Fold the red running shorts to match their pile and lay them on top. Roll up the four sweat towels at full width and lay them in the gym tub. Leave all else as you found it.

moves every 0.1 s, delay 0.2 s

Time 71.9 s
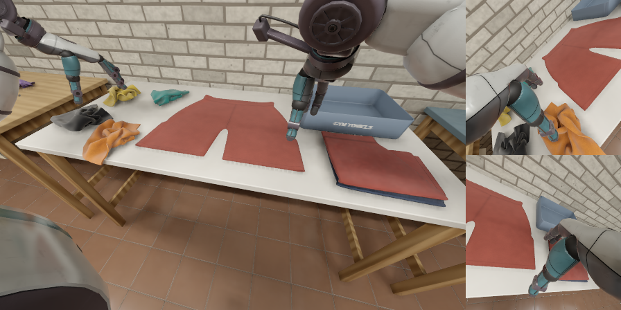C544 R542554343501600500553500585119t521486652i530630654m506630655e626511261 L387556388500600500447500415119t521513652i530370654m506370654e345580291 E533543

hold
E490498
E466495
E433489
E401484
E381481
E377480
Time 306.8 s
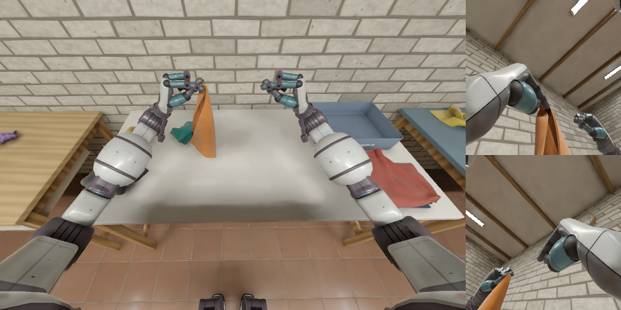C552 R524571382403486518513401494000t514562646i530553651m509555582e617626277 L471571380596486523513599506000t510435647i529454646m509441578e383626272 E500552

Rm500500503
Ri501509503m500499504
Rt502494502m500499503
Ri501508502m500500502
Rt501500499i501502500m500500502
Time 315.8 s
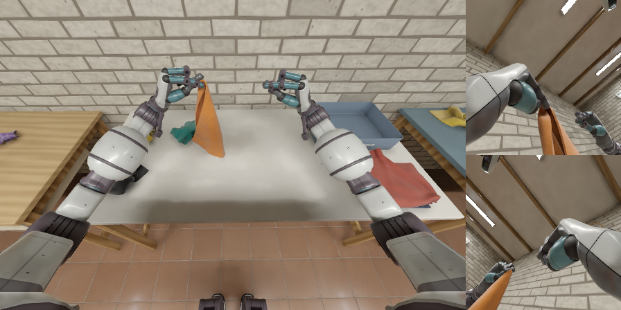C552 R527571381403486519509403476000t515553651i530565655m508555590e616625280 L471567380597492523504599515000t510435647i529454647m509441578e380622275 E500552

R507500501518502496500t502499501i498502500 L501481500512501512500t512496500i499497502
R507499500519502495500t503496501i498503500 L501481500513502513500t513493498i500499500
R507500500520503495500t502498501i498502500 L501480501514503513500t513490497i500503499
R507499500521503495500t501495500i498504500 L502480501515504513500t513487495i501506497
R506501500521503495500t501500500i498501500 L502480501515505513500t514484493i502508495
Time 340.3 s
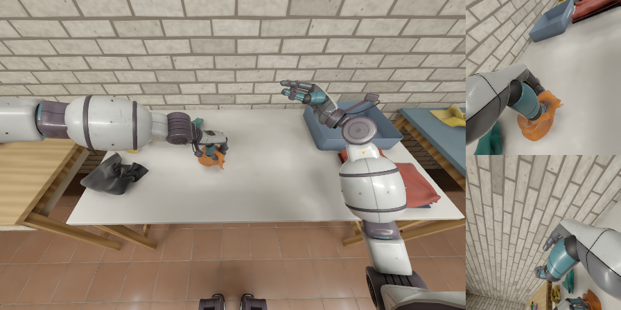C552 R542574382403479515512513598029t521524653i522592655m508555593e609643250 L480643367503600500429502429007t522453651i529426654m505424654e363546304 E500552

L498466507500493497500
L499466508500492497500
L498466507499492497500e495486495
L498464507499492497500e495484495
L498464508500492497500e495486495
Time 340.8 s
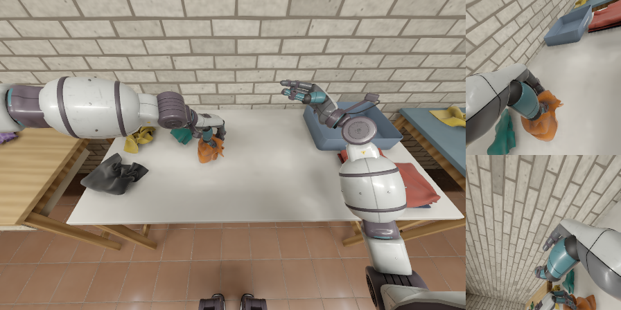C552 R542574382403479515512513598029t521524653i522592655m508555593e609643250 L480627370507600500439505421007t522452651i529426654m505424654e360542302 E500552

L498465507499492497500e496488495
L498465507499492497500e496487495
L499464507499492496500e496486495
L499467505499492497500
L499465505499492497500
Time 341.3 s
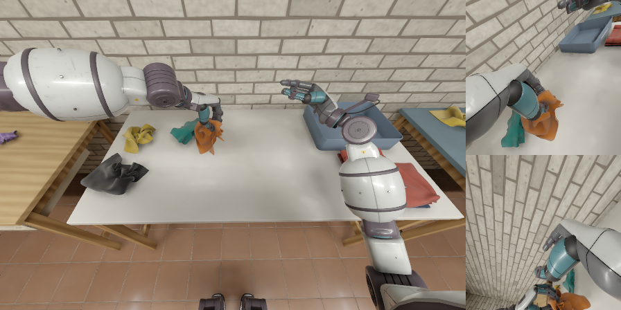C552 R542574382403479515512513598029t521524653i522592655m508555593e609643250 L479607374514599500451507413007t521452650i529426654m505424654e358534299 E500552

L499466505499492497500i500520492
L498467505499492497500
L498466504499492497500e500484497
L499463504498492497500
L499462504498491497500
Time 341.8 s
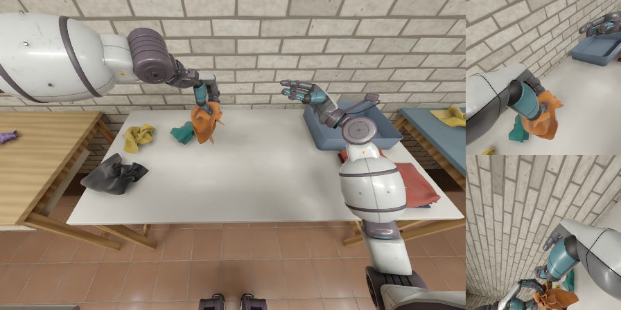C552 R542574382403479515512513598029t521524653i522592655m508555593e609643250 L478589376520598501465508406007t521452650i529426654m505424654e357528297 E500552

L499463504498490496500
L499462504498490496500
L498462504497491497500e503482499
L499462504497491497500m501512495e503482499
L499465503498491497500e503485499
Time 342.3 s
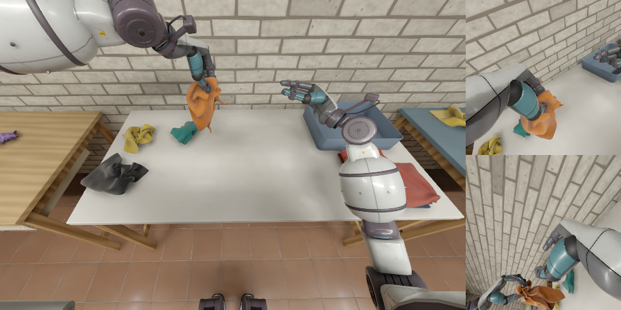C552 R542574382403479515512513598029t521524653i522592655m508555593e609643250 L478568378527596501483506402007t520452650i529426654m505424654e357520296 E500552

L499467503498492497500e503485499
L499468503498493497500t505476490e505485500
L499471503498494498500e504487500
L500472502498495498500e505486500
L500478501
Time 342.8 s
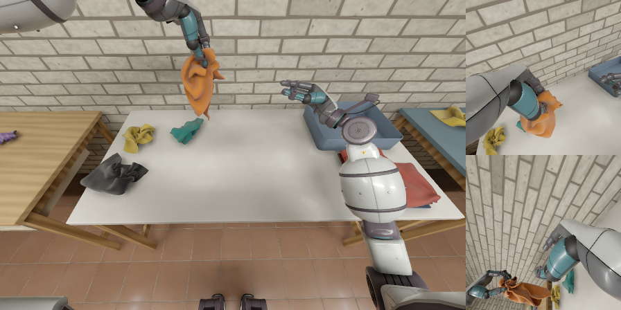C552 R542574382403479515512513598029t521524653i522592655m508555593e609643250 L477550380533594501497502400007t520452650i530427654m505424654e359512295 E500552

L500479501500498500500
L500486500
L500489500500499500500m501512495
L500493501
hold
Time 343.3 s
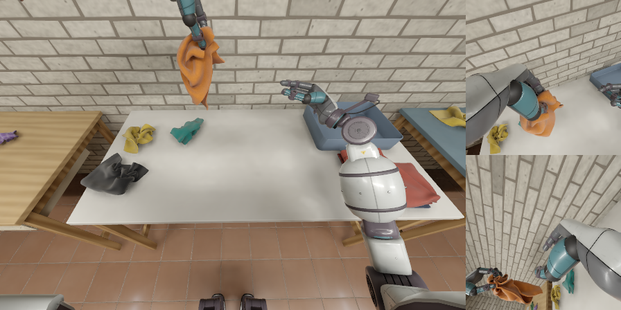C552 R542574382403479515512513598029t521524653i522592655m508555593e609643250 L477539380534594501502500400007t519452650i530427654m505424654e360507295 E500552

L500500500
hold
hold
hold
hold
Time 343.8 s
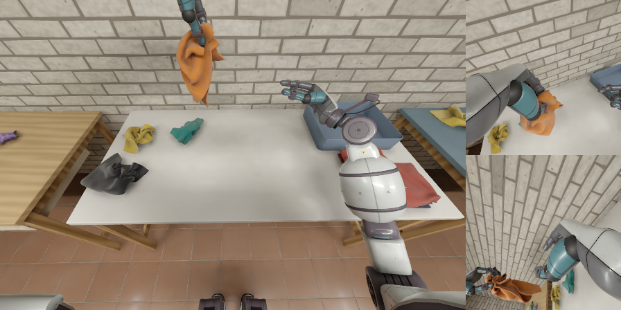C552 R542574382403479515512513598029t521524653i522592655m508555593e609643250 L477538380534594501502500400007t519452650i530427654m505424655e361506295 E500552

hold
hold
hold
hold
hold
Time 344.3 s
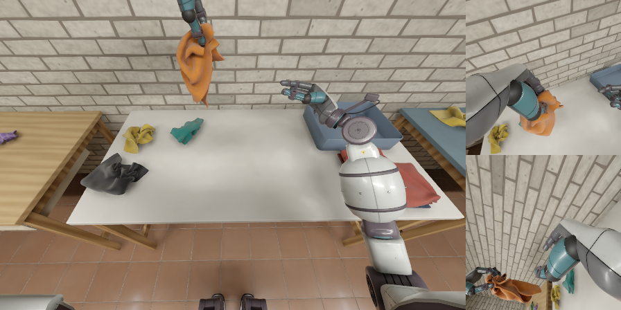C552 R542574382403479515512513598029t521524653i522592655m508555593e609643250 L477538380534594501502500400007t519452650i530427654m505424655e361506295 E500552

hold
hold
hold
hold
hold
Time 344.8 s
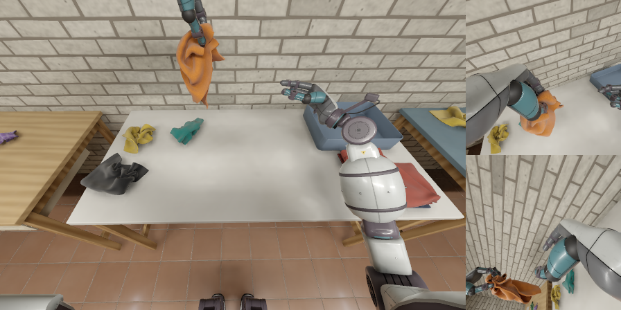C552 R542574382403479515512513598029t521524653i522592655m508555593e609643250 L477538380534594501502500400007t519452650i530427654m505424655e361506295 E500552

hold
hold
hold
hold
hold
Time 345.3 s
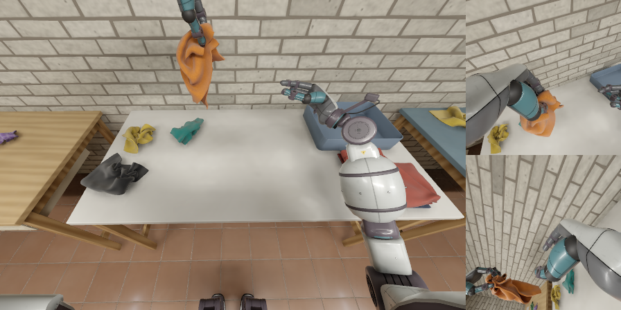C552 R542574382403479515512513598029t521524653i522592655m508555593e609643250 L477538380534594501502500400007t519452650i530427654m505424655e361506295 E500552

hold
R500498500496499500500
R499496500492498500500
R498493500489498500500
R497494500488498499500
R497492499488498499500
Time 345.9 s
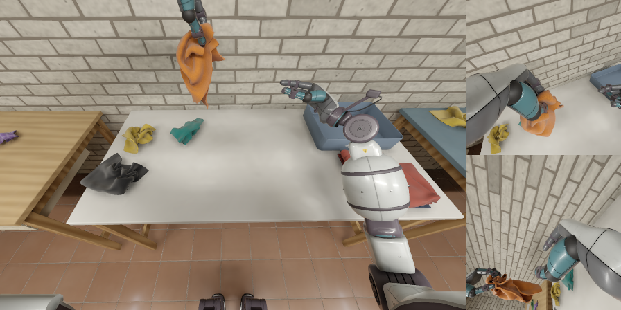C552 R542573382403480515511519598029t521524653i522592655m508555593e611641251 L477538380534594501502500400007t519452650i530427654m505424655e361506295 E500552

R497491498487498500500
R496490497485499500500
R495490497485499499500i500499500
R494489496484499499500e512485518
R494489496484499500500t500501500
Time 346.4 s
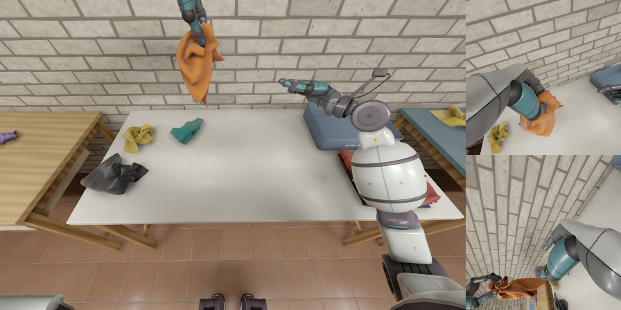C552 R540569381403484516508542590029t521524653i522592655m508555593e619634257 L477538380534594501502500400007t519452650i530427654m505424655e361506295 E500552

R494488496483500500500
R493488496482500500500i500499500
R493488495482500501500
R493488494482500501500
R492488494481501501500t500501500
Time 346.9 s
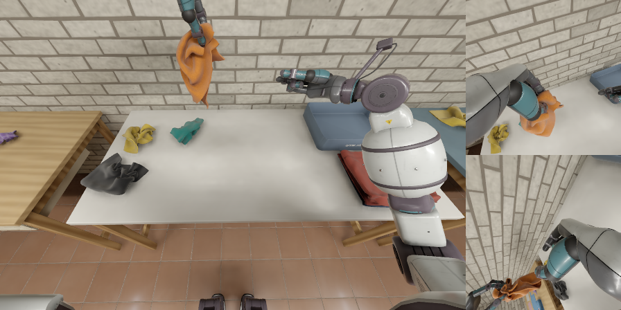C552 R536563379402490519507568573028t521525653i522591655m508554593e625625268 L477538380534594501502500400007t519452650i530427654m505424655e361506295 E500552

R491488494481501501500i500499500
R491488494480501501500t500503500i500496500m500500499e500481527
R490488495480502502500t500501500i500498500m500499500
R489487495480502502500t500503499i500496499m500500499
R489488494480502502500t500501500i500500499m500500501
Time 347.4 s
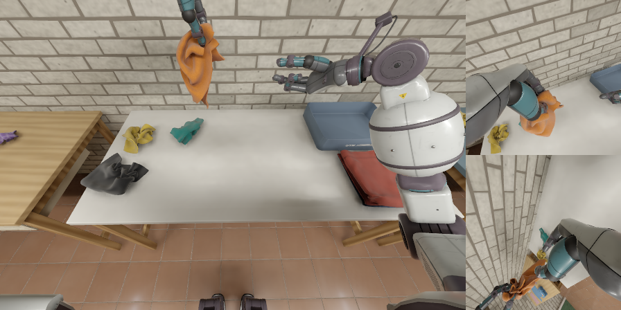C552 R532556375403496525507591540025t521526653i522589655m508554592e627613283 L477538380534594501502500400007t519452650i530427654m505424655e361506295 E500552

R489488494480502503500i500501500
R488489494480502503500i500501501
R488489495479503503500t500502500i500499500m500500499
R488490495479504503500t501507499i501492499m500500497
R487491495480504504500t500501500i500499500m500501500e486491521
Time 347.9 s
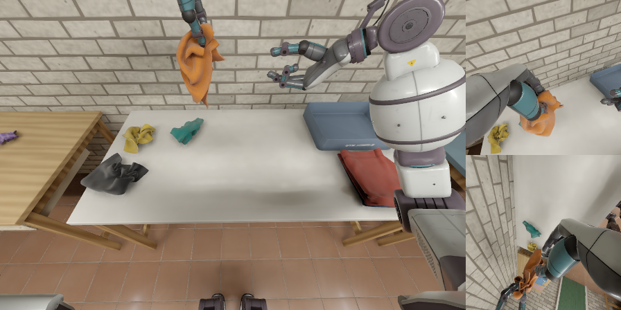C552 R526550372405502531503600503024t521528653i522589655m509554593e624604296 L477538380534594501502500400007t519452650i530427654m505424655e361506295 E500552

R487492496480504504500i500501500m500500501
R486492496480504505500
R486492496481504505500
R486495497481505505500t500503500i500496500m500500499
R485495497481505505500t500501500i499500500m500500501
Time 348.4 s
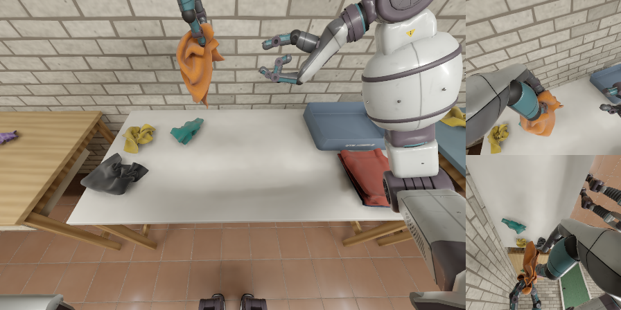C552 R520546370407508537496595469021t522529653i523587654m509554593e618600304 L477538380534594501502500400007t519452650i530427654m505424655e361506295 E500552

R485496498481505505500t500503500i500499500m500500501
R484497499481505505500t500508499i501494499m500500497
R481500503481506505500t499500500i500500501m500501500e482503510
R478503508481507506500t500504499i500496499m500500499
R475505511482507506500t500496501i500502501m500500502
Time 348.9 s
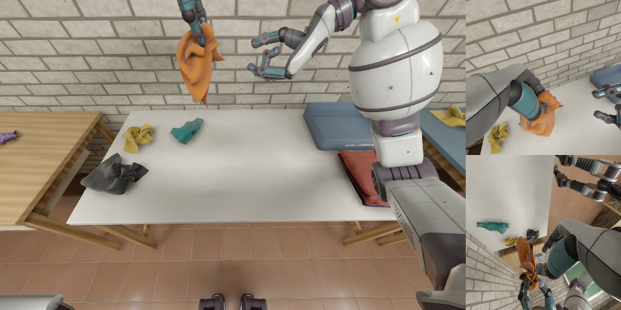C552 R512544368410515542484577438016t522533653i523585654m509554592e611598310 L477538380534594501502500400007t519452650i530427654m505424655e361506295 E500552

R477505513485506504500i500501500
R484503510491504503500
R492502505t500499500
R498501501499500501500
hold
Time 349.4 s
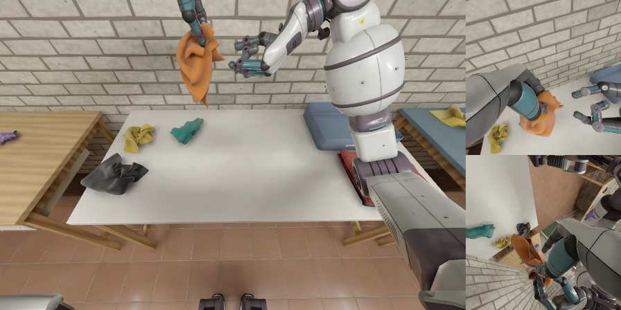C552 R500546374414521546471554421017t522532654i523584655m509554593e602600315 L477538380534594501502500400007t519452650i530427654m505424655e361506295 E500552

hold
hold
hold
hold
hold
